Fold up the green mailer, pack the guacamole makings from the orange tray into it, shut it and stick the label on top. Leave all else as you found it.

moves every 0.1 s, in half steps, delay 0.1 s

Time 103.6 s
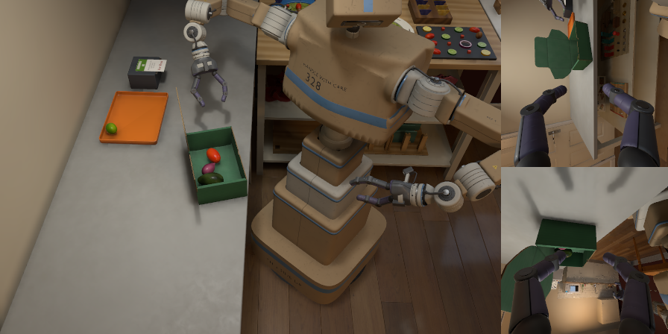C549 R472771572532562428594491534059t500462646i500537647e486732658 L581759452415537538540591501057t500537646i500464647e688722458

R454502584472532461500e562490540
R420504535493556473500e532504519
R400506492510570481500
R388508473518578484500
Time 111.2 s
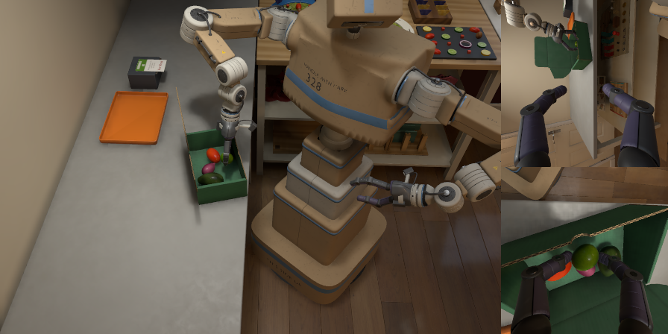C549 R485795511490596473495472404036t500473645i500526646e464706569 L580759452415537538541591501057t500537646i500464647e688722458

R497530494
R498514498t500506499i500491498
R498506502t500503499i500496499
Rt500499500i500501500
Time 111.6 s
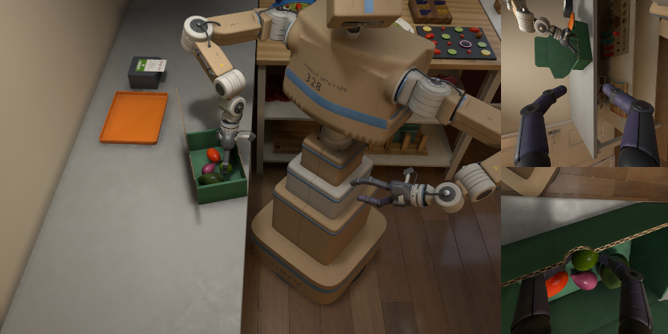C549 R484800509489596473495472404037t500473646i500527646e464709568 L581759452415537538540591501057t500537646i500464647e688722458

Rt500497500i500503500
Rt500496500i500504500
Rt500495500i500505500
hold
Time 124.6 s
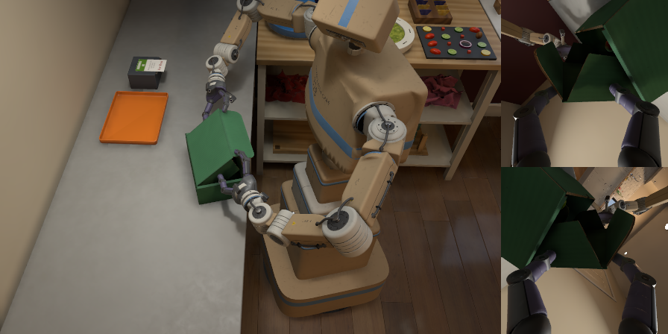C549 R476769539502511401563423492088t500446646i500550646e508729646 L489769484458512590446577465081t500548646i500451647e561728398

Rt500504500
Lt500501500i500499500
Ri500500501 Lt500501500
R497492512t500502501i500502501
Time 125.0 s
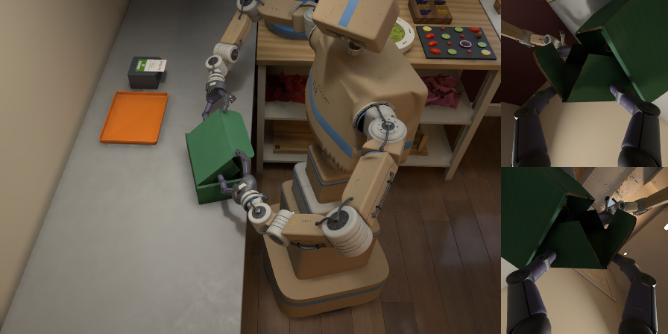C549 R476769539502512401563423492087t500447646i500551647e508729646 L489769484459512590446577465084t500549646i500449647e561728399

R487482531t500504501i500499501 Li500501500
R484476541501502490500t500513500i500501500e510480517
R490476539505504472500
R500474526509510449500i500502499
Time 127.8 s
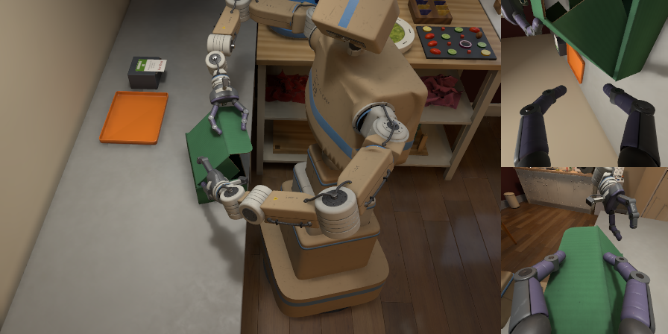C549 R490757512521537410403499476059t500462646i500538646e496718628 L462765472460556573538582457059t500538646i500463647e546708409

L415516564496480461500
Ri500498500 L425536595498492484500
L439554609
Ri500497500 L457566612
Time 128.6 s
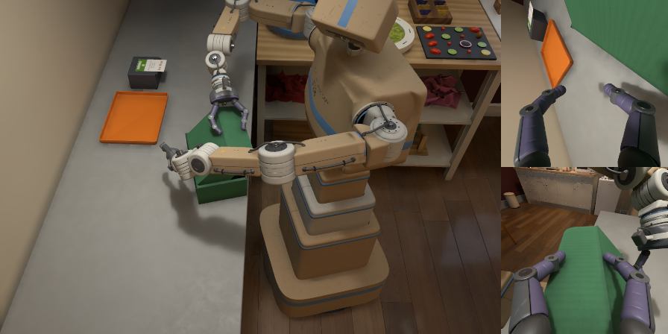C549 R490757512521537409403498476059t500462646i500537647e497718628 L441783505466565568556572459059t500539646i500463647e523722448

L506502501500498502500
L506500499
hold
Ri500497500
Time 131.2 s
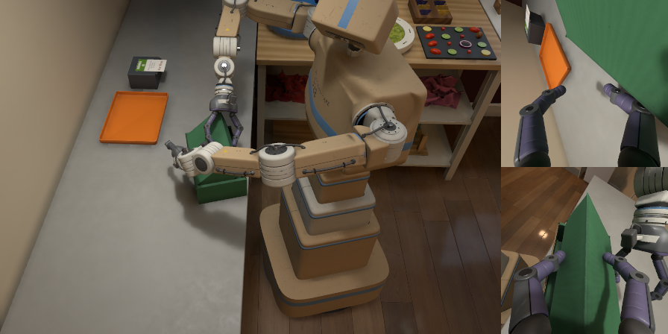C549 R483769510499560420408468478059t500462646i500537647e494711619 L444785508466565568555573459059t500538646i500463647e523721445

hold
R502500500500500500500t500503500
Lt500501500
R502498500
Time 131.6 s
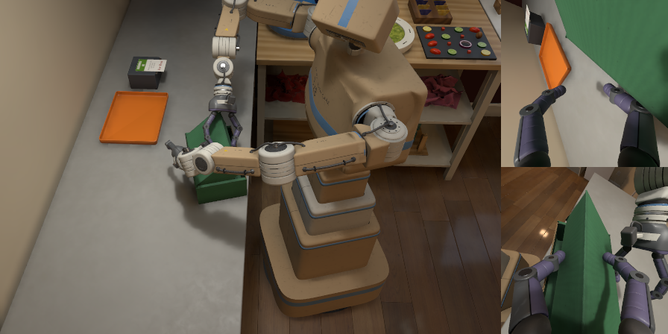C549 R482770510498560420407469478058t500462646i500537647e494711619 L444784508466565568555573459059t500538647i500463647e523721445

Lt500501499
R502500500500500502500
R506508501497498508500
R512520503495498514500
R516526506493498513500
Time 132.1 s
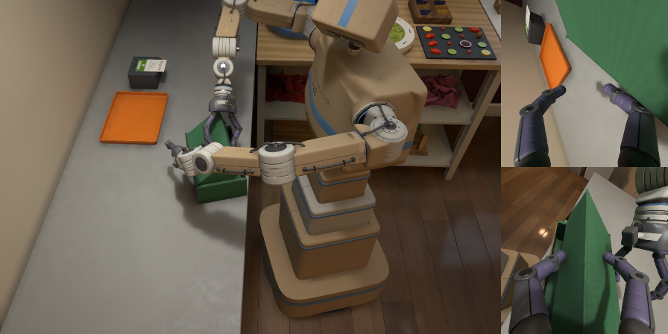C549 R483771510497559420409466478058t500462646i500537646e494713620 L444784508466564568555573459059t500538646i500463647e523721445

R516526506493498507500
R516526506496498496500
R516526506499498486500t500503500
R512518503i500496500
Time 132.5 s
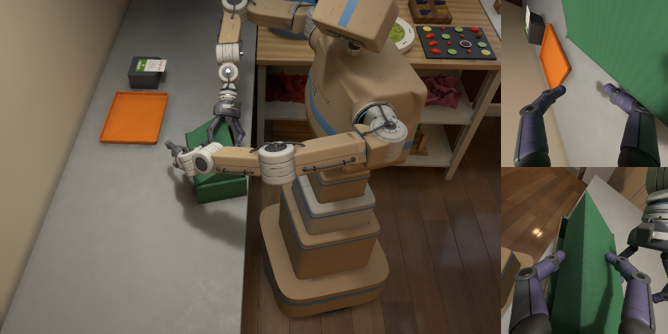C549 R486776511497556417410463478062t500461646i500540646e494718622 L444784508466564568555573459059t500538646i500463647e523721445

R506508503501500488500t500501501i500499501
R510502503505500466500t500501500
R516504504510500439500t500501500e494500479
R520512504512500421500t500499500i500497500e491514469
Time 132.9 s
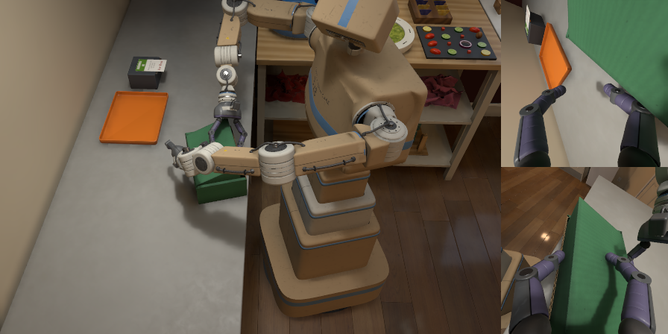C549 R487778512507558419405479477064t500462647i500542647e494719620 L444784508466564568555573459059t500538646i500463647e523721445

R520518504507500422500t500498500e493544471 Lt500501500
R516516504503500450500i500495499e498550484
R510510501i500495499e499534490
R508504501e499516494
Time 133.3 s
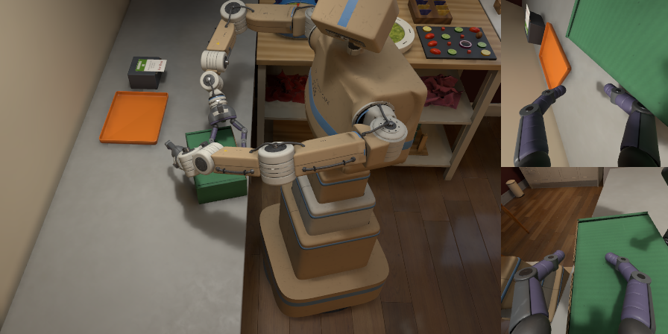C549 R490781512530553421405521477063t500460647i500540646e493725617 L444785508465565568555573459060t500539646i500463647e523721445

R508504501i500497500
hold
Ri500498501
R507496507 L504490496
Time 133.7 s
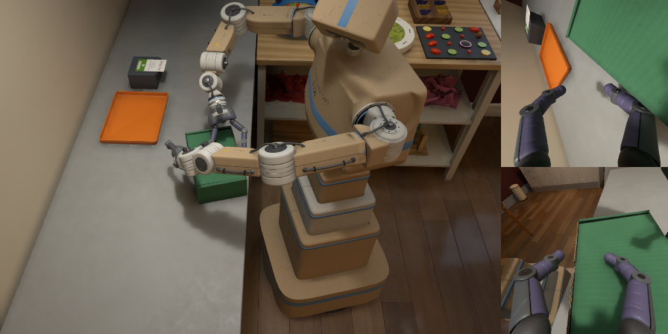C549 R490781512530553421405521477062t500460647i500539646e493726618 L444784508465564568555573459060t500539646i500463647e523721444

R509456531i500499501e507492529 L502454476t500499501
R506418559502500498500t500506499i500493500e517468558 L503414452500498500500t500494500i500506500
R485428589503504514500t500512500i500488500 L520406436494494503500t500488500i500512500
R463464609505508529500t500512500i500488500 L541420426487488507500t500488500i500512500
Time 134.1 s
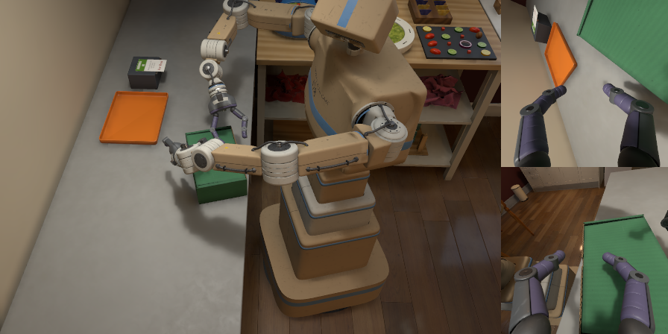C549 R488770526525556421403515480046t500468646i500531647e497721629 L446769498462566565555573459045t500531646i500470647e526711436

R448486620506510539500t500512500i500489500 L558432419481482508500t500488500i500512500
R444494623508510541500t500507498i500490497 L568440414477480510500t500496499i500506499
R446496619508512541500t500504500i500496500e559482578 L572446415477480510500t500487496i500519494e569440432
R446496619508512541500t500507498i500490497e563486572 L568452420479480510500t500496499i500505499e567446446
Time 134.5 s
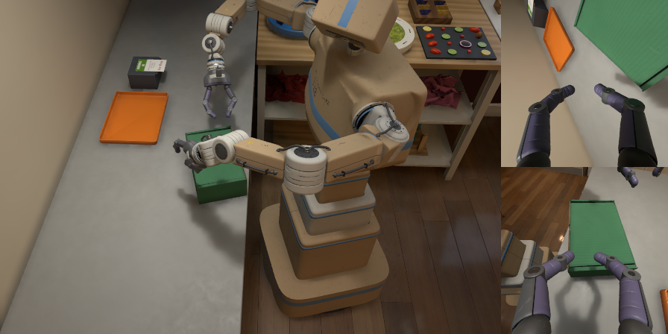C549 R477769549504564423401491488027t500477645i500521645e509716648 L458759482450570550556571457024t500522645i500481645e541697418

R444496619508512541500t500499501i500502501e564492564 L543470450485488507500t500490497i500513495
R442496623508512541500t500499501i500502501 L518488480t500503502i500494503
R444498619508512541500
R444500619508512541500 L500498500500500498500
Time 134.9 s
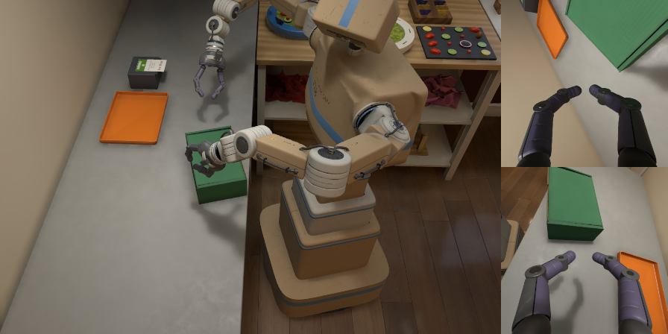C549 R464769574478565427408462495027t500477646i500521646e524716661 L463755475445572543556570455018t500518645i500484646e547693414

R447498617508512541500
R444498621508514543500
R442496621508514543500 L502498498
R442498619508512543500
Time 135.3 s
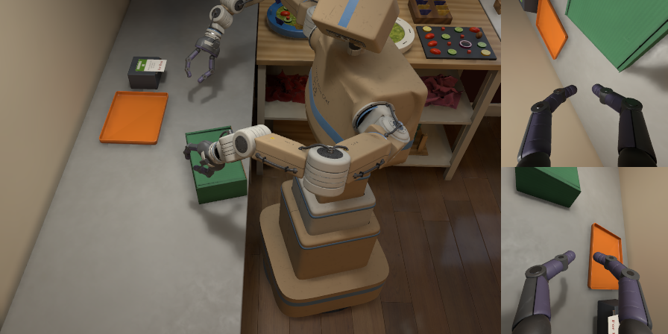C549 R450769602451557434425434500027t500477646i500521646e537719668 L463755475446572543556569455023t500520646i500481647e547693414

R445498617508512543500
R444500619508514543500
R447500613506514541500
R452500606507512537500
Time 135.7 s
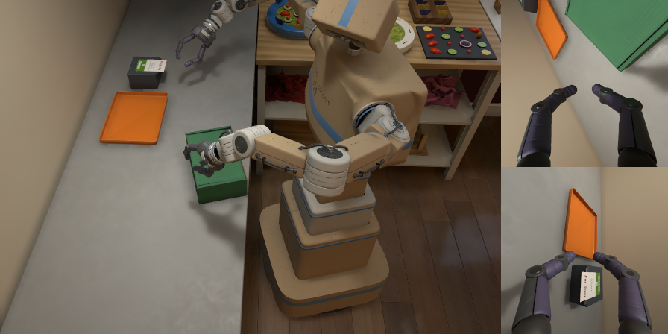C549 R439769624432544441444417502027t500477646i500521646e542721670 L463755475446572543556569455023t500520646i500481647e547693414

R467498567506508525500
R487496527503504512500
R498494504
R502496498
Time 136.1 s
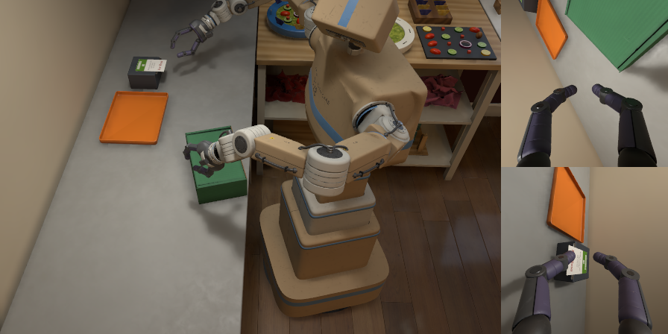C549 R434769634426537444454411501027t500477646i500521646e541722670 L463755475446572543556569455023t500520646i500480647e547693414

hold
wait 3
L502498498
R502494496 L500498498
hold
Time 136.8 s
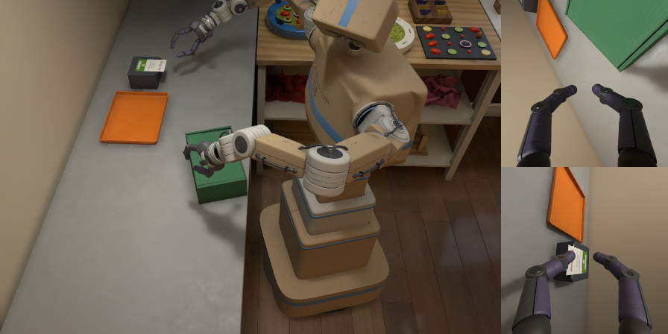C549 R434769634426537444454411502027t500477646i500521646e541722670 L463755475446572543556569455023t500520646i500480647e547693414

hold
hold
R486534499500500518500t500501500
R470572501503502536500e425544467
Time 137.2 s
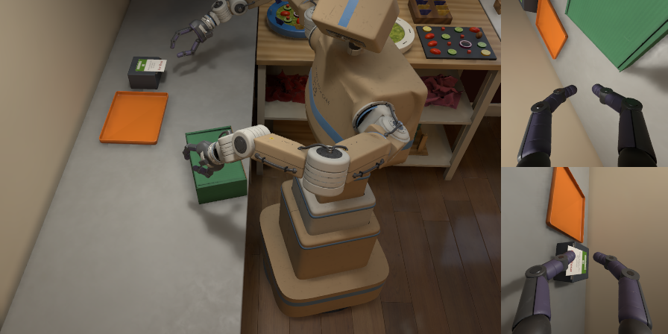C549 R432774634423532445461408502027t500478646i500522646e539723669 L463755475446572543556569455023t500520646i500480647e547693414

R462588500502502544500
R458570496502498542500i500499500
R459546492501498530500
R456524494500500520500t500505500i500496500
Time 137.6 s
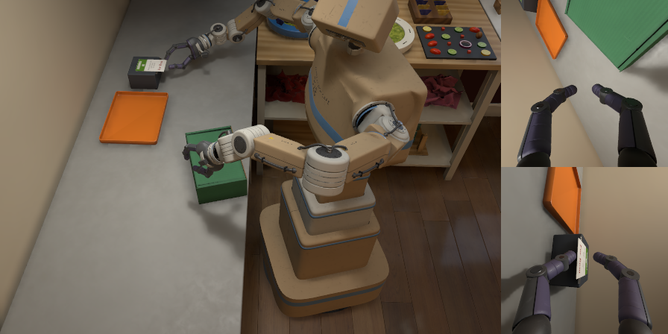C549 R422786634418513444485401500026t500479646i500521646e522742656 L462755475446572543556569455023t500520646i500480647e547693414

R470506499t500506500i500495500
Rt500506500
R500496500t500506500i500495500
Rt500506500i500495500
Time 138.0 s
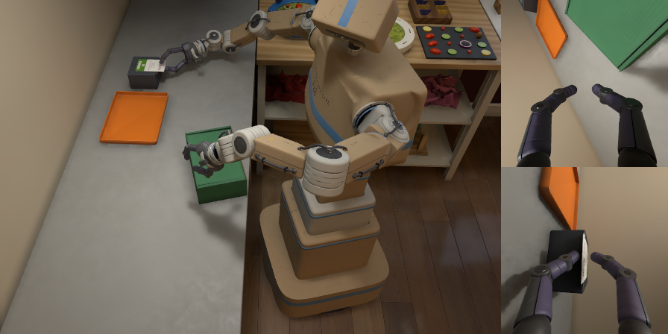C549 R419787634417510444487401501012t500487646i500515647e519752648 L463755475446572543556569455023t500520646i500480647e547693414

Rt500506500i500495500
Rt500506500i500495500
Rt500506500i500495500
Ri500495500
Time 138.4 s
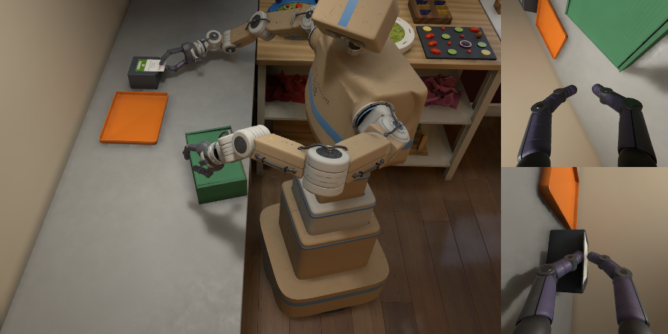C549 R419788634417510445487401501000t500493646i500510647e519752648 L463755475446572543556569455023t500520646i500480647e547693414

Ri500495500
Rt500503498i500496498
Rt500510495i500487493
Rt500516491i500479488
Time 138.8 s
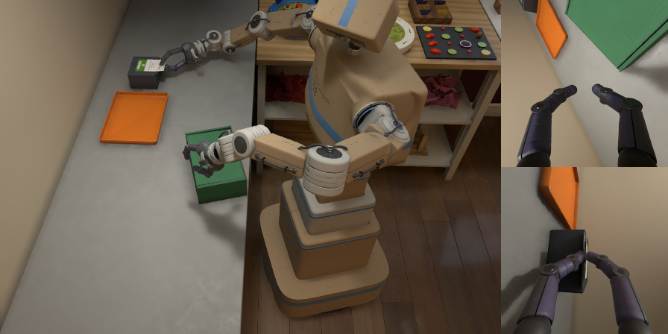C549 R419788634417510445487401501000t500495646i500509647e519752648 L463755475446572543556569455023t500520646i500480647e547693414

Rt500517491i500477488
hold
Rt500515492
Ri500478488
hold
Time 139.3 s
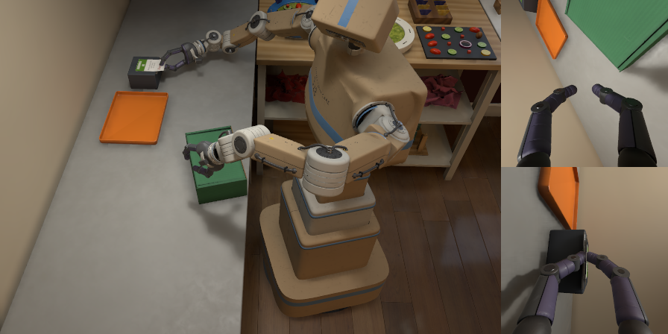C549 R419787634417510445487401501000t500496645i500508646e519752648 L463755475446572543556569455023t500520646i500480647e547693414

hold
R504486498
R506476499
R516460498
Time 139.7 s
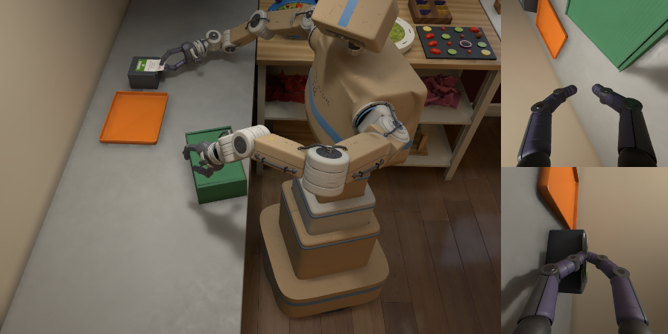C549 R419785634417510445487401501000t500496645i500508646e519749650 L462755475446572543556569455023t500520646i500480647e547693414

R528450497
R536440497
R537430495
R532424485
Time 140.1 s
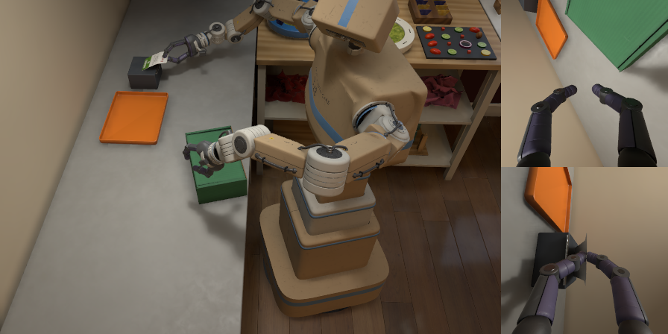C549 R425775634417510445487401501000t500496645i500508646e526732661 L463755475446572543556569455023t500520646i500480647e547693414

R525426468500496500500
R531446429500490498500
R538470393500484496500
R544482374503482494500
